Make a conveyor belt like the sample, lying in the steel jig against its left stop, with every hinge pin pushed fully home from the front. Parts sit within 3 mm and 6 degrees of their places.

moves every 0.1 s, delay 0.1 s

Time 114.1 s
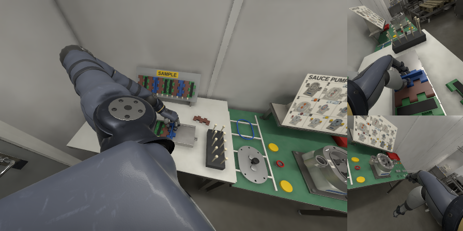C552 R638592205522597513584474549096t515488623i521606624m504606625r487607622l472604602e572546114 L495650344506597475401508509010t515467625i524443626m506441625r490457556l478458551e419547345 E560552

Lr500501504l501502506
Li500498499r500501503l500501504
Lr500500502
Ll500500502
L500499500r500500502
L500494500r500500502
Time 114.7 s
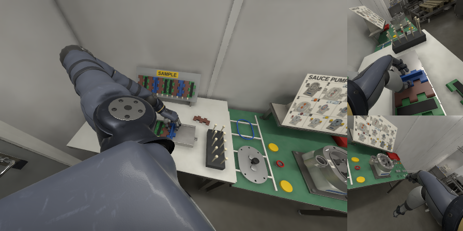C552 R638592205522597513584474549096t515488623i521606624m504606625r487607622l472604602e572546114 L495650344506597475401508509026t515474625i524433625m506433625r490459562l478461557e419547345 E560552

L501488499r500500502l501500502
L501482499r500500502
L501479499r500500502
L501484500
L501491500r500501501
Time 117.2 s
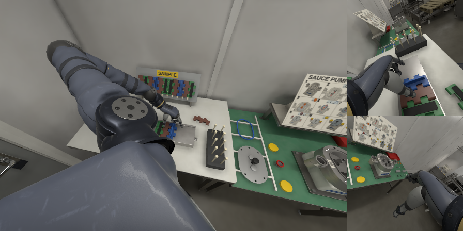C552 R638592205522597513584474549096t515488623i521606624m504606625r487607622l472604602e572546114 L496640344506597475401508509066t515507624i517397625m506455583r490460566l479461560e416542341 E560552

Lm500501495
Li499500500
Lt500493501i499510502
L503497502t500492501m500500499
L509494505500501501500t501492501
L520494512500504501500t500495500i500504500
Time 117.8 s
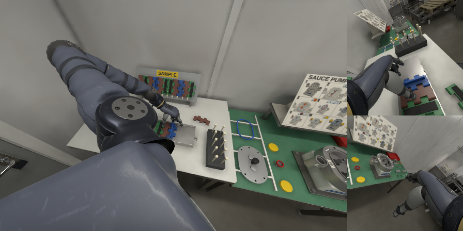C552 R638592205522597513584474549096t515488623i521606624m504606625r487607622l472604602e572546114 L496639344506597475401508509061t515506624i515402626m506456575r490460566l479461560e416542341 E560552

L531497519501506501500t500499500i500499500
L542502527501507502500t500495501i500504501m500500499r500500499l500500499
L549506531501508502500t500498500i500502500m501500500r500499500l500501500
L552509533502509502500t500495500i500504500m500500499
L552511533502509502500t500492500i500506500m500500497r500499498l500500498
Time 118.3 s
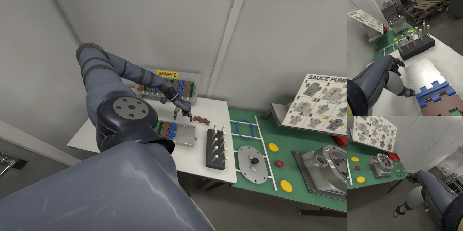C552 R638592205522597513584474549096t515488623i521606624m504606625r487607622l472604602e572546114 L517640357500597475403505522052t515499625i515408626m506456574r490460566l479461559e436552356 E560552

L551513532502509502500t500487500i500512500r500500497l501500497
L550515531503509502500t500503500i500498500m500500501r500501501l500500501
L546518528503508501500i500494499r500500502l500500502
L540519525502507501500r500500502l500500502e555520504
L528518518502505501500e545515501
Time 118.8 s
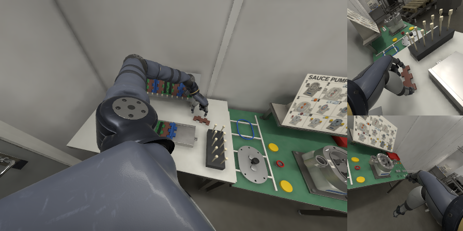C552 R638592205522597513584474548096t515488623i521606624m504606625r487607622l472604602e571546114 L540647373493597479407501537047t515496625i515410626m506457573r490460566l479461559e461563363 E560552

L518515512502503500500
L507512506
L502507503
L500503501
hold
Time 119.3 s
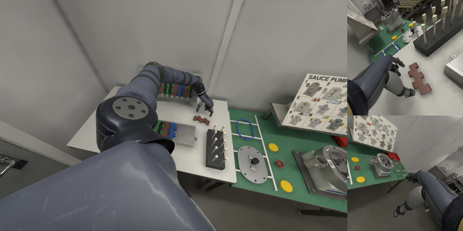C552 R638592205522597513584474549096t515488623i521606624m504606625r487607622l472604602e571546114 L549654378491598480409500542052t515499625i515407625m506456574r490460566l479461560e476570363 E560552

hold
hold
hold
L500508500
L500517499
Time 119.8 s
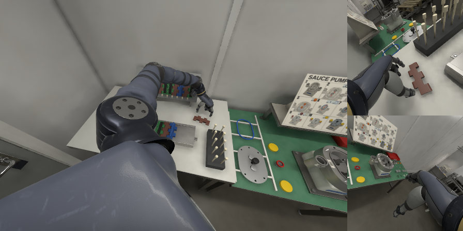C552 R638592205522597513584474549096t515488623i521606624m504606625r487607622l472604602e572546114 L549655379491598481409500541052t515499625i515407625m506456574r490460566l479461559e476570363 E560552

L500520498
L500518498
L499514498501501500500
L499509498
L498505499
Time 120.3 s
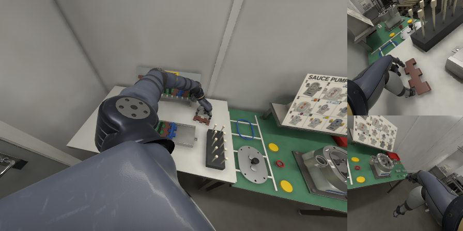C552 R638592205522597513584474549096t515488623i521606624m504606625r487607622l472604602e571546114 L549664378491598481409500542052t515499625i515407625m506456574r490460566l479461559e479575361 E560552

L499502498t500497500i500505500
Li500506500
Lt500496500i500506500
Lt500496500i500506500
Li500506500
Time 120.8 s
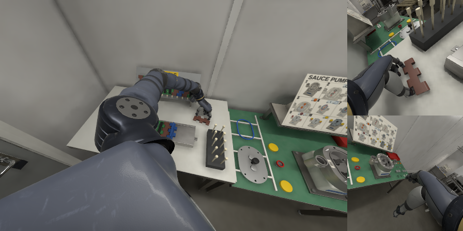C552 R638592205522597513584474549096t515488623i521606624m504606625r487607622l472604602e572546114 L549665377491598482409500542046t515497625i515413625m506456574r490460566l479461559e479576361 E560552

Lt500496500i500506500
Lt500501500i500501500
Lt500493500i500506500m500500499r500500499l500500499
Lt500486500i501513499m500500497r500500497l501500497
Lt501481499i502517498
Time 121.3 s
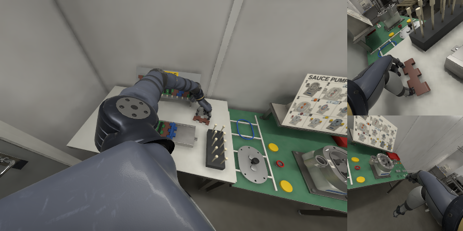C552 R638592205522597513584474549096t515488623i521606624m504606625r487607622l472604602e571546114 L549665377491598482409500542043t515495625i515417625m506456574r490460566l479461559e479576361 E560552

L500499500m500500497r500500497l501499497
L500494500t501481499i502518498m500500497r500500497l501499497
L500487500i501518498m500500497
L499477500m500500497r500500497l500500498
L498468498500501500500m500500497r500500497l500500498e488479507
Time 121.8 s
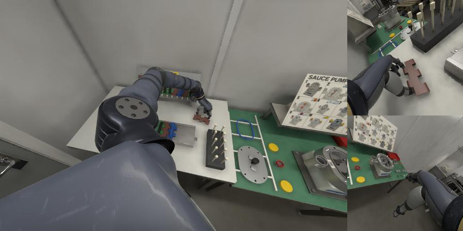C552 R638592205522597513584474549096t515488623i521606624m504606625r487607622l472604602e571546114 L549661377491598482409500542041t515493625i515419625m506456569r490460561l479460554e477574362 E560552

L492465491500508500500e487477507
L484467482500517499500m500500497r500499497l500499498
L477473474500525499500
L472479469499531498500
L470486467499533498500m500499498r499499499l500499499
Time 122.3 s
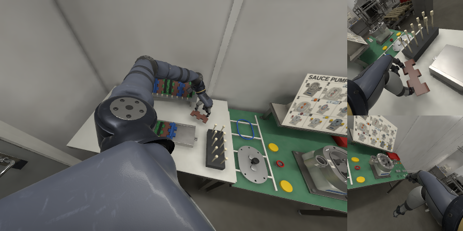C552 R638592205522597513584474549096t515488623i521606624m504606625r487607622l472604602e572546114 L541644369488598486425501566041t515493625i515419625m506456564r490459557l479459552e468564364 E560552

L470490467499533498500
L470493466499534498500
L469496466499534499500r500498499e494495500
L469500467498533499500e496496500
L470503468498532499500e498499500
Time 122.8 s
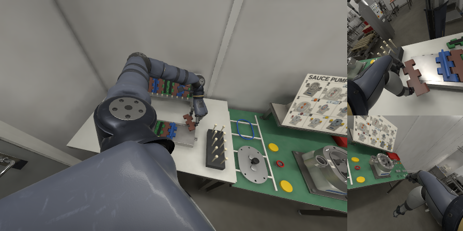C552 R638592205522597513584474549096t515488623i521606624m504606625r487607622l472604602e572546114 L525640351485599493477503597041t515493625i515419625m506455563r490457556l478458551e462560364 E560552

L473508471498529499500e501501500
L478512476498524499500e503503500
L486517484499516500500e506506500
L493518492499508500500e507507500
L498513497e506506500
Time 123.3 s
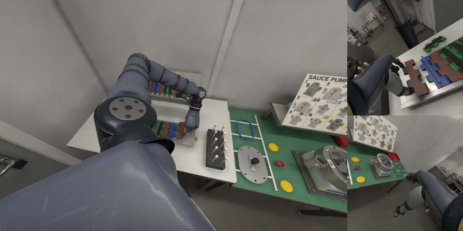C552 R638592205522597513584474549096t515488623i521606624m504606625r487607622l472604602e572546114 L514646339485599497519505598041t515493625i515419625m506455563r490457556l478458551e462561364 E560552

L500508500e503503500
Le502502500
hold
hold
hold
hold
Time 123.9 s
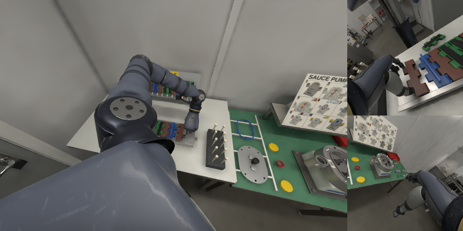C552 R638592205522597513584474549096t515488623i521606624m504606625r487607622l472604602e572546114 L514649339485599497520506598041t515493625i515419625m506455563r490457556l478458551e463562364 E560552

L499506500
L499511499
L500510499
L500507501
L500504503
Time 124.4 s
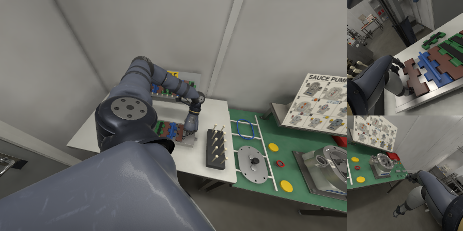C552 R638592205522597513584474549096t515488623i521606624m504606625r487607622l472604602e571546114 L514653339485599497520506598041t515493625i515419625m506455563r490457556l478458551e465564364 E560552

L500502504501500500500
L499502502504500500500
L498503501506500499500
L497502501
L495501502
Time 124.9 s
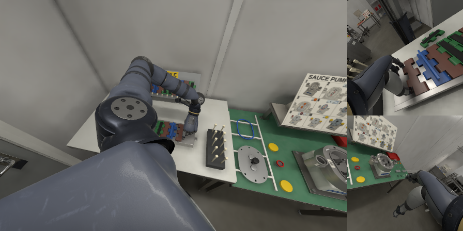C552 R638592205522597513584474548096t515488623i521606624m504606625r487607622l472604602e571546115 L513654340486599502520500598041t515492625i515418625m506455563r490457556l478458551e464564364 E560552

L494501502
L492501502
L492500502501500500500
L492500502
L495500502
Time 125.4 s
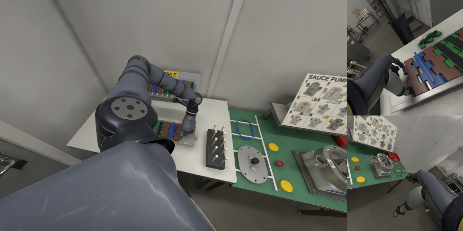C552 R638592205522597513584474549096t515488623i521606624m504606625r487607622l472604602e571546114 L510654340486599503520499598041t515492625i515418625m506455563r490457556l478458551e461563364 E560552

L497500502t501488500i501514499
L499500501t500496500i500505500
Lt500501500i500499500
L501500501t500502500i500498500
Lt500503500i500497500
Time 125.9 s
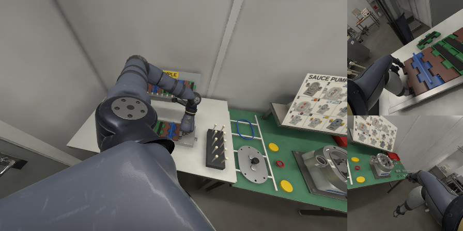C552 R638592205522597513584474549096t515488623i521606624m504606625r487607622l472604602e571546114 L509654340486599503520500598043t515494625i514415625m506455563r490457556l478458551e460563364 E560552

Lt500504500i500497500
Lt500506500i500491500m500501505r500502504l500500503
Lt500504500m500502507r500501503l500501503
Li501496500m500501509r500502507l501502506
Lm500500506r500501504l500501504
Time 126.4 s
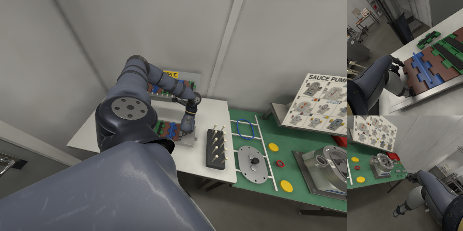C552 R638592205522597513584474549096t515488623i521606624m504606625r487607622l472604602e571546114 L509654340486599503520499598053t515500625i514406625m506457568r490458559l478459553e460563363 E560552

Lm500499504r500500504l500500503
Lr500500502l500500502
Lr500500502
Lm500500501
Lr500500502l501500501
L500499499r500501501
L501494499r500501501
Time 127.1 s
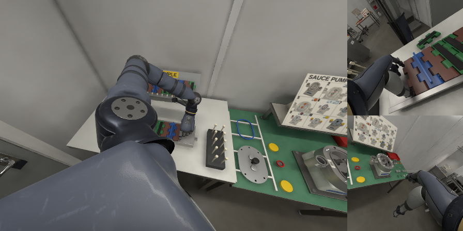C552 R638592205522597513584474549096t515488623i521606624m504606625r487607622l472604602e571546114 L509654340486599503520500598053t515500625i515407625m506456574r490459565l479460559e460563363 E560552

L502486500l500501501
L501477499
L496470496499499499500
L482468489499497498500
L465472481499496497500t501497500i500504500
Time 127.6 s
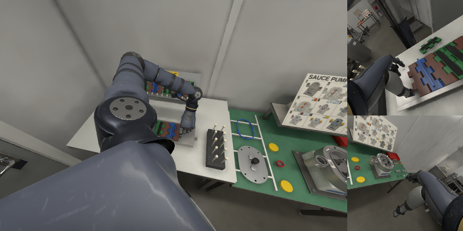C552 R638592205522597513584474549096t515488623i521606624m504606625r487607622l472604602e571546114 L506641338488599502518500598053t515500625i515407625m506456574r490460566l479461560e451558362 E560552

L452482475499495496500t501489500i500512500
L445493471499494495500t500489500
L442504469499493495500t500491500i500505500
L444512469499493496500t500497500i500503500
L451522473499495496500t500501500e468481476
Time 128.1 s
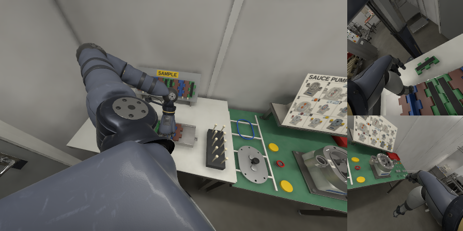C552 R638592205522597513583474549096t515488623i521606624m504606625r487607622l472604602e572546114 L482638324495600501508499600036t515489625i515418625m506456574r490460566l479461560e428548352 E560552

L459530478499496496500t500496500i500508500m500500499r500500499l500500499e483492485
L473531486499497498500t500499500i500502500m500501500r500500501l501500500e499499499
L485527493499498499500t500491499i500508499m500500498r500500499l500499499e507503507
L494519497t500501500i500496500m500500501r500500501l500500501
L498510499500500500500
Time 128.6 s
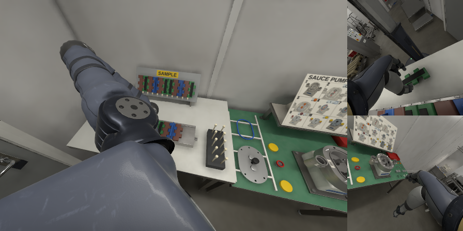C552 R638592205522597513584474549096t515488623i521606624m504606625r487607622l472604602e572546114 L466653315500600499502501600028t515484624i515425625m506457573r490460566l479461559e421544346 E560552

L500504500t500504500
hold
hold
hold
hold
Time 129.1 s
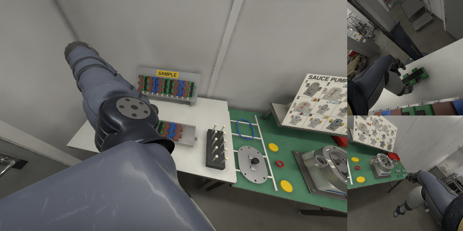C552 R638592205522597513584474549096t515488623i521606624m504606625r487607622l472604602e572546114 L466655315500600500502500600034t515487624i515419626m506456575r490460566l478461560e423545348 E560552

L501508500
L501517500
L500520501
L500518501
L500513500
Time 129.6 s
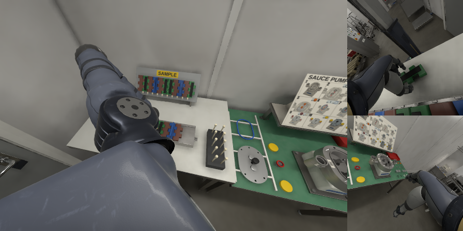C552 R638592205522597513584474549096t515488623i521606624m504606625r487607622l472604602e571546114 L466662316500600500502500600034t515487624i515419626m506456575r490460566l478461560e427548351 E560552

L500509500
L500505500501500500500
Lt500494500i500504500
Li500505500
Lt500494500i500505500
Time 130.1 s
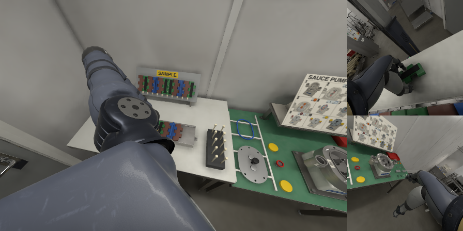C552 R638593205522597513584474548096t515488623i521606624m504606625r487607622l472604602e571546115 L466665316500600500502500600032t515485624i515421625m506456575r490460566l478461560e430551353 E560552

Lt500495500i500505500
hold
Lt500496500i500505500
Lt500496500i500505500
Lt500496500i500505500
Lt500495500i500506500
hold
Lt500495500i500506500
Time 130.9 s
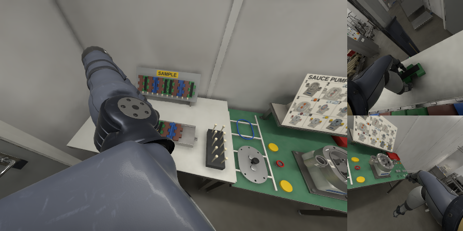C552 R638592205522597513584474548096t515488623i521606624m504606625r487607622l472604602e571546114 L466664315500600500502500600025t515480625i514424626m506456575r490460566l478461560e430551353 E560552

Lt500495500i501507500
Lt500495500i501507500
Lt500494499i501508499
Lt500497499i500509499
Lt500497499i501506499
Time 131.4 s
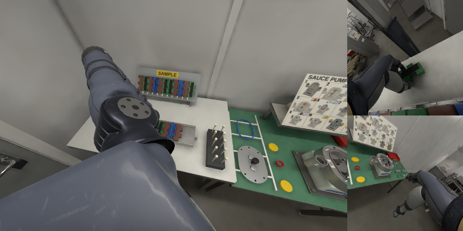C552 R638593205522597513584474548096t515488623i521606624m504606625r487607622l472604602e571546115 L466664315500600500502500600020t515476625i515426626m506457574r490460566l478461560e430551353 E560552

Lt501491498i502511498m500500498r500500498l501499498
Lt501486497i502516497m500500497r500500497l501500497
L500502502t501485496i502518496m500500497
L500497502t501486497m500500497r500500497l501500497
L500489502m500500497r500500497
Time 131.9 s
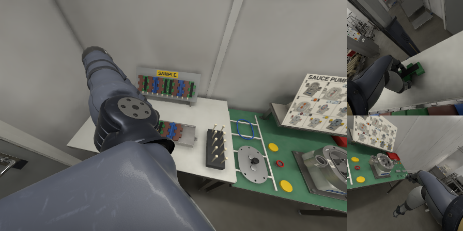C552 R638592205522597513584474548096t515488623i521606624m504606625r487607622l472604602e571546115 L466664315500600499502501600017t515475624i515427626m506456572r490460564l479461558e430551353 E560552

L500474501m500500497l501500497
L502462500500499500500t501485496i502516496m500500497r500500497l500500498
L509457503500493500500
L519458507500485501500m500500497r500499497l500500498
L532466513500476501500
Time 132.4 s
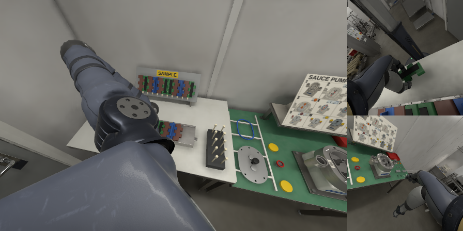C552 R638592205522597513584474548096t515488623i521606624m504606625r487607622l472604602e572546114 L468650316500600500498500600018t515476624i515428625m506456567r490460560l479461554e420542345 E560552

L541475518499469501500m500500497r500499498l500499498
L546483520499466501500
L546489519500465500500m500499498r499499498
L546495518500465500500
L545498519499465500500m500499499r499499499l500499499
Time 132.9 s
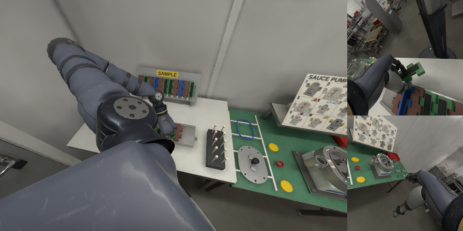C552 R638592205522597513584474549096t515488623i521606624m504606625r487607622l472604602e571546114 L488637325498600499446500584018t515476624i515429625m506456564r490459557l479460552e417541342 E560552

L544503519500466500500
L543507519500467500500
L538511516500471500500r500498499l500499500
L531515513500476500500
L525518510500481499500
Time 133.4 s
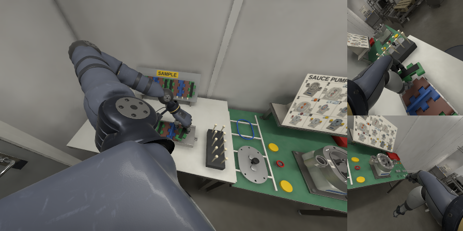C552 R638592205522597513584474549096t515488623i521606624m504606625r487607622l472604602e571546114 L511639335498600497408499539018t515476624i515429625m506455563r490458556l478459551e426546350 E560552

L516520505500488499500
L507520502500494499500
L502515501
L500509501
hold
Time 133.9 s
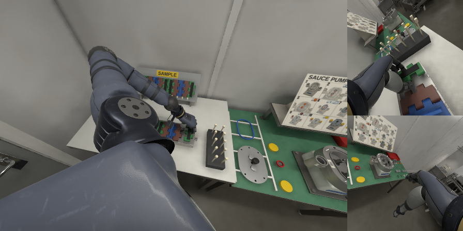C552 R638592205522597513584474549096t515488623i521606624m504606625r487607622l472604602e571546114 L518649338499600496402500520018t515476624i515429625m506455563r490457556l478458551e434552355 E560552

hold
hold
hold
hold
L500506500500499500500
L500511499
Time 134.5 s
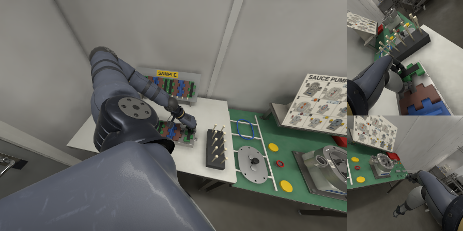C552 R638592205522597513584474549096t515488623i521606624m504606625r487607622l472604602e572546114 L518650338499600496402500520018t515476624i515429625m506455563r490457556l478458551e434552355 E560552

L500511499
L500507500
L500503502
L500501504501500500500
L500501503503500500500
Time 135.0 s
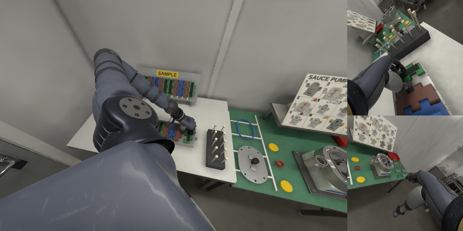C552 R638592205522597513584474549096t515488623i521606624m504606625r487607622l472604602e571546114 L518654338499600496402500519018t515476624i515429625m506455563r490457556l478458551e436554356 E560552

L500501500503500499500t501489498i502511498
L500501500502500499500t500496499i500504499
L500501500501500500500t500501500i500499500
Lt500502500i500498500
Lt500503500i500497500
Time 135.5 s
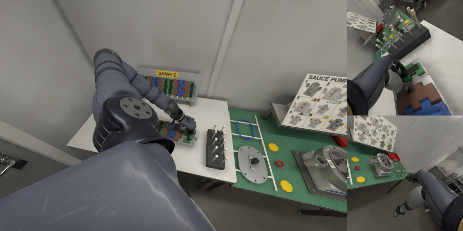C552 R638592205522597513584474549096t515488623i521606624m504606625r487607622l472604602e572546114 L519654339500600500402500519022t515478624i515427625m506455563r490457556l478458551e436554357 E560552

Lt500504500i500495500
Lt500506500i500494500m500501505r500502504l501502503
Lt500506500i500494500m500502507l500501503
Lt500505500m500501509r500502507l500501504
Li500497500r500500504l500501502
L501500500500500502500m500499504r500500502l501502504
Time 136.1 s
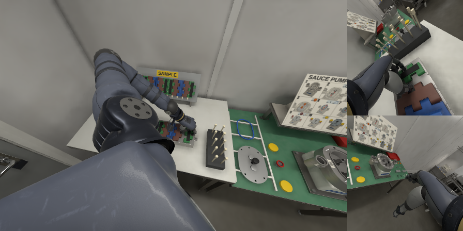C552 R638592205522597513584474549096t515488623i521606624m504606625r487607622l472604602e572546114 L519654339500600500402500519030t515485624i515422625m506457571r490459561l478459555e436554357 E560552

L502497499502500511500r500501504l501501505
L503494498504500520500t500494500i500505500m500500501r500501503l501500503
L504493498505500524500t500488499i501511499m500500498r500501500l501499499
L503494499505500524500t501484498i502516498m500500497r500500497
L498496501503500515500t500503500i500498500m500500501r500500501l500500501
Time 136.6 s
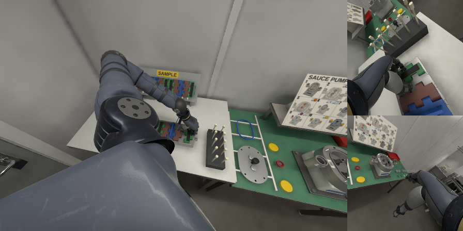C552 R638592205522597513584474548096t515488623i521606624m504606625r487607622l472604602e572546114 L519652339476597505405476518025t515481624i515425625m506456573r490460565l479461559e442557359 E560552

L493498502t500508501r500500502l500500502
L489500502501500501500
L488500502r500500501l500500501
L490500502
L492500502
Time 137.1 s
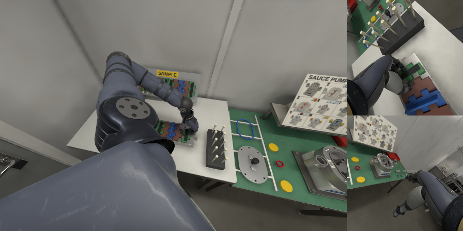C552 R638592205522597513583474549096t515488623i521606624m504606625r487607622l472604602e572546114 L515651339463593508409462517028t515483625i515423625m506456574r490460565l479460559e444558360 E560552

L494500502
L496500502
hold
L499500500
hold
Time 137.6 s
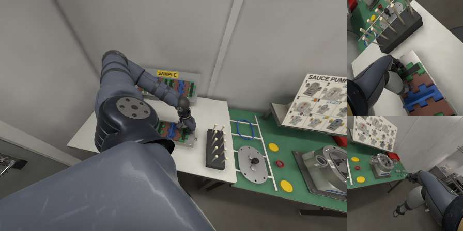C552 R638592205522597513584474549096t515488623i521606624m504606625r487607622l472604602e572546114 L512651340463593508409462517028t515483625i515423625m506456574r490460566l478461560e442556359 E560552

hold
L501494500
L502487500
L504478500
L506469502499498498500
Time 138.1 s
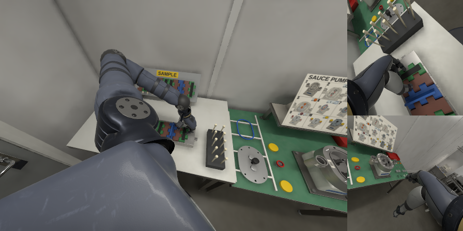C552 R638592205522597513584474549096t515488623i521606624m504606625r487607622l472604602e572546114 L512648340463593508409462517028t515483625i515423625m506456574r490460566l478461560e441555358 E560552

L511460509499493494500
L516453516499488490500
L521451521498485486500
L524451525499482484500
Re501500500 L526452527501480483500e486496491
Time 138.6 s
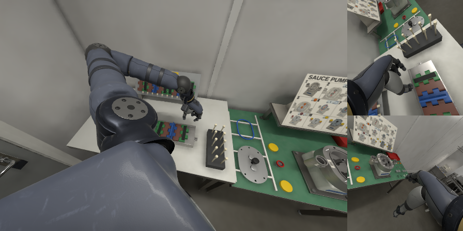C552 R638592205522597513584474549096t515488623i521606624m504606625r487607622l472604602e572546114 L521624347479598500402479500028t515483625i515423625m506456574r490460566l478461560e432549355 E560552

L528454527502480482500e489499494
L529455527504480481500e495500497
L528457526505479482500
L525463523505481484500
L521470519505485487500
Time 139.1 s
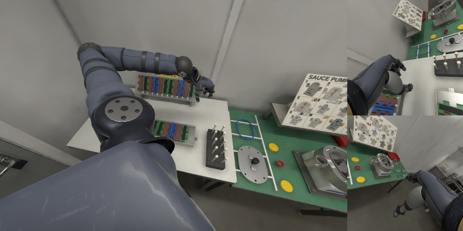C552 R638592205522597513583474549096t515488623i521606624m504606625r487607622l472604602e572546114 L537600362512599505408512463028t515483625i515423625m506456574r490460566l478461560e428548352 E560552

L515480513505489491500
L509489508503493494500
L504495504
L501498501501499499500
hold
